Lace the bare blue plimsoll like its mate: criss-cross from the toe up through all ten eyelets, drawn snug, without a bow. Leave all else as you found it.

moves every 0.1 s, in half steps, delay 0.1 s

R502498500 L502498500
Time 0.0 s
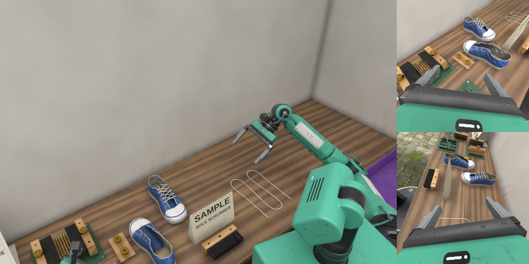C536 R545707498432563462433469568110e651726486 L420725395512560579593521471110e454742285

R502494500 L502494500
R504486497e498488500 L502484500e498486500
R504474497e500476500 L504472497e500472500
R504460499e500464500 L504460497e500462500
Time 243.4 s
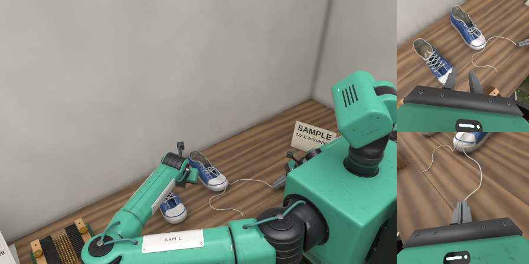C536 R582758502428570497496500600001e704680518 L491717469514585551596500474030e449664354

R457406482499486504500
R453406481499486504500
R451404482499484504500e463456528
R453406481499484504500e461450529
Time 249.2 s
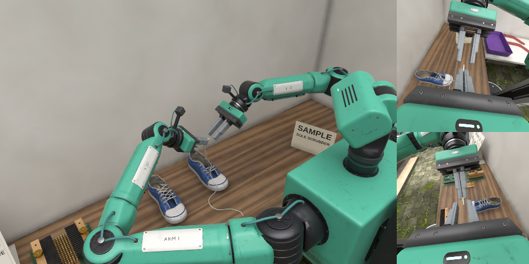C536 R513672479433556451441500581021e637649536 L508675477571551549557500418001e449665361

hold
hold
R506514517502500498500 L492520500499500504500
R511532541503500495500 L480546502500500508500
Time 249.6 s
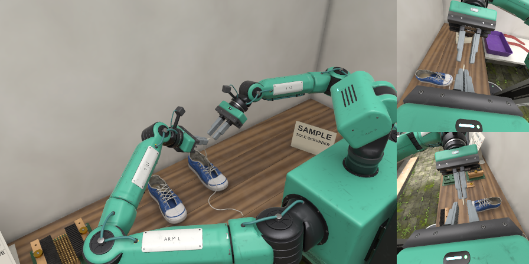C536 R513672480433556451441500581021e637649536 L508675477570551549557500418001e449665361

R515552564505500493500 L466574505500498512500
R518562578509500492500 L458592505499496516500e502516491
R519568584508500490500 L454598505500496518500e502512498
R519568584508500490500 L454598505500498520500e502520500
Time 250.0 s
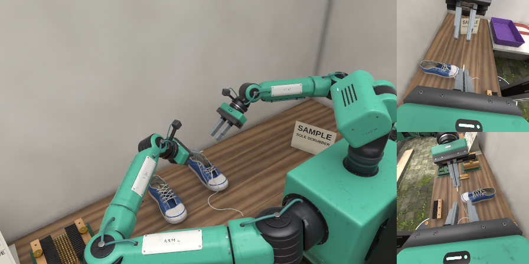C536 R515684494436562454441500581021e641654536 L500693478564558550558506419001e449668359

R520570586508500490500 L455600509498498521500e502524510
R520568586508502490500 L460600514498496521500
R519570582508502490500 L472596530498496521500
R514572579508500488496 L483592546499496523500
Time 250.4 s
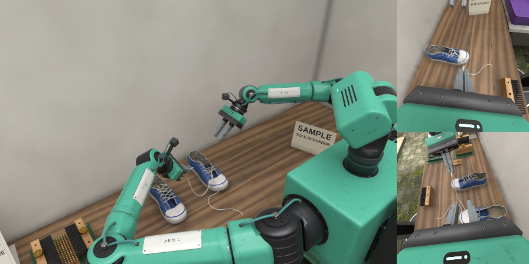C536 R519700513441569458441500581021e645661537 L490715481554567551558514420001e450672360

R503580573509500486500e475516497 L501582563499496525500
R490590559511500485494 L516570576501496524500
R476592540515500483500 L526554585501496522500e515508599
R462594524516500480496 L532546585499496523500
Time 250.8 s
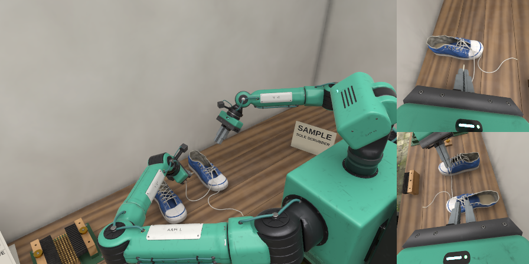C536 R519719528449578462441501581011e640666536 L491733496541575552556524421001e451678374

R453594510516502480500 L533540579500496520500
R453592502514502481495 L529538570500496518500
R459570498513500485500 L522532557501496514500
R471548498510500490500 L514524540500498510500
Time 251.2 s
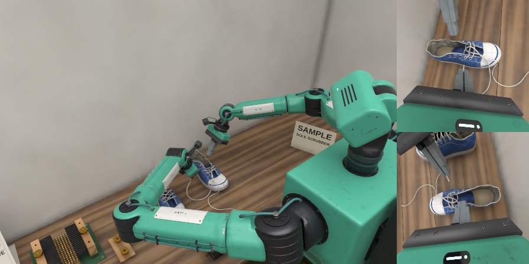C536 R509739531462588471441501581000e622670532 L497743513528581552554531422001e456679394

R487524497 L510512518
L505500505501500504500
hold
hold
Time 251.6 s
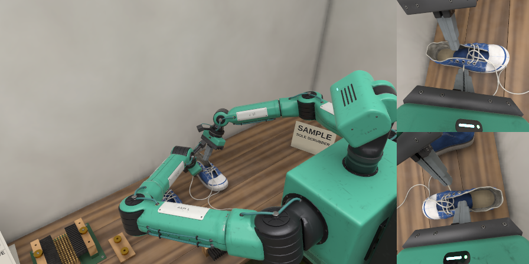C536 R506744530465590474441500581000e615672530 L499745517525582552553533422001e459680400

hold
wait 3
R500496498 L500498498
hold
L502498498
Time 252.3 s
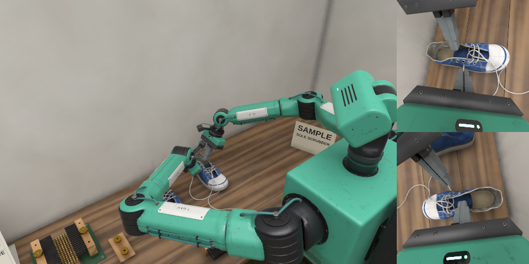C536 R505744530464590474441500581000e615672529 L498745517525582552553534422001e459680400

hold
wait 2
L503500504498500502500
L506504507499500504500
L508506509
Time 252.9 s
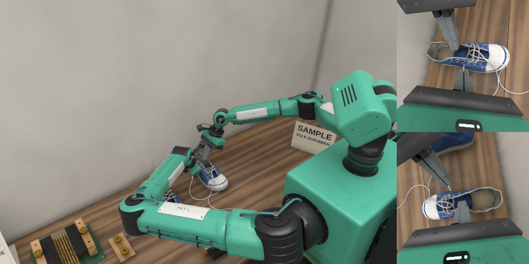C536 R505744530464590474441500581000e615672529 L498746517524582552553533422001e459680401

L509506506
L509504504
L507502503
L505502505500500498500
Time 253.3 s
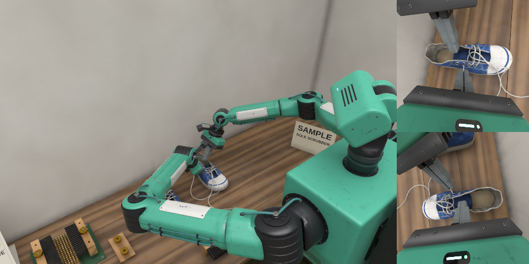C536 R505744530464590474441500581000e615672529 L500747519523582552552534422001e460680403

L508504507501500496500
L509506506505502495500
L510506508505504495500
L508506507503502495500
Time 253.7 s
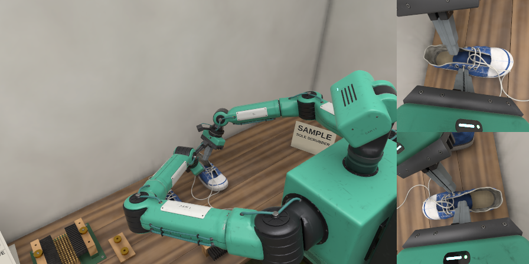C536 R505744530464590474441500581000e615672529 L501749520526581553553534422001e461682404

L507504505504500497500
hold
hold
hold
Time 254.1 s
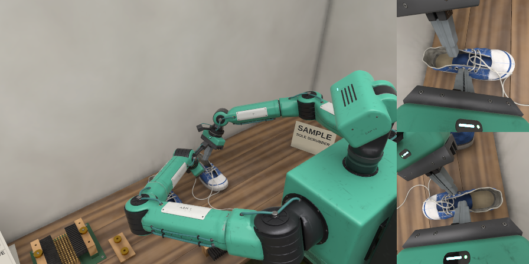C536 R505744530464590474441500581000e615672529 L502750522528579554553534422001e461684404

hold
R498508500508500490500
R495518503514502479500 L504500501
R494526501519502474500
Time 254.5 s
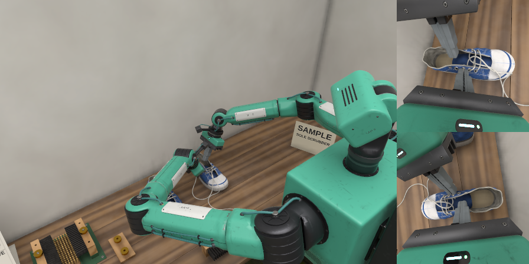C536 R505745531469592477441500581000e613671529 L502750522528579554553534422001e461684404

R499532496519500476500
R506526489514500481500
R514516481510500488500
R518506478
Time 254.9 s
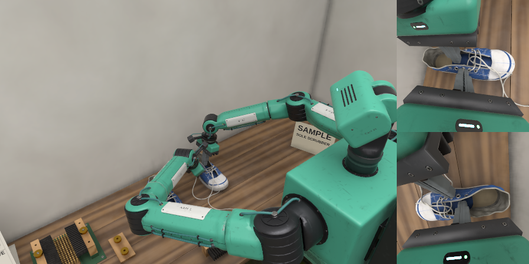C536 R505752529485598489442500581000e602669524 L502750522528579554553534422001e462684404

R518502478502500500512
R513498485
hold
hold
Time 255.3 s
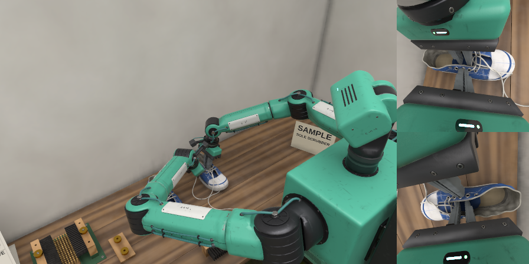C536 R508752526486599490441499581012e604667525 L502750522528579554553534422001e462684404

R502498500498500500500
R497498496493500508500
R495498495489500515500
R494498493488500519500
